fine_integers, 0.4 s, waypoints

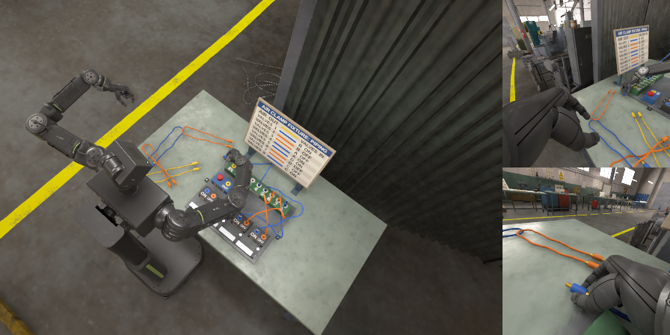R 588 -32 4, -28 46 -84, 86 51 -1, 5, tips 20 27 104, 13 53 106, 6 38 53, -8 34 48, -18 35 43. L 373 421 316, -15 -55 -82, -97 25 0, 14, tips 12 -21 104, 13 -58 105, 5 -36 62, -9 -34 55, -18 -33 50. Base. Camera -66 -526 1652, 38 19 -90, 62 -78 10
58838,-3200,370,-12956,-22707,-3752,530,2035,2743,10377,1285,5292,10587,570,3774,5319,-841,3428,4841,-1806,3478,4341,37348,42090,31643,15962,-20683,5030,1373,1243,-2080,10438,1299,-5791,10503,537,-3635,6188,-852,-3392,5512,-1813,-3288,5000,0,0,0

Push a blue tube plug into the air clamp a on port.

58729,-3691,285,-12914,-22766,-3837,1599,834,1732,10407,1282,5564,10561,571,3645,5974,-841,3327,5256,-1793,3333,4856,37364,41960,31689,16048,-20774,4923,1370,1221,-2067,10414,1278,-5741,10471,533,-3571,6124,-853,-3380,5450,-1793,-3290,5009,-12,42,5
